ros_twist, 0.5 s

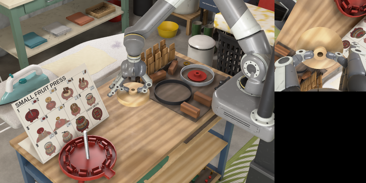R 530 222 219, 3 2 -100, 76 65 3, 34, tips 0 -30 157, 30 103 173, 0 27 159, -30 103 173. Base. Camera -435 1197 1266, 55 -57 -61, -72 -69 0

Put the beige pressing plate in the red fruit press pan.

twist: {linear: {x: -0.025, y: 0.272, z: 0.029}, angular: {x: 0.00, y: 0.00, z: 0.00}}
gripper: {position: 0.019}
thumb: {thumb_x: 0.000, thumb_y: 0.000, thumb_z: 0.000}
index: {index_x: 0.000, index_y: 0.000, index_z: 0.000}
middle: {middle_x: 0.000, middle_y: 0.000, middle_z: 0.000}
ring: {ring_x: 0.000, ring_y: 0.000, ring_z: 0.000}
cmd_vel: {linear: {x: 0.000, y: 0.000}, angular: {z: 0.000}}
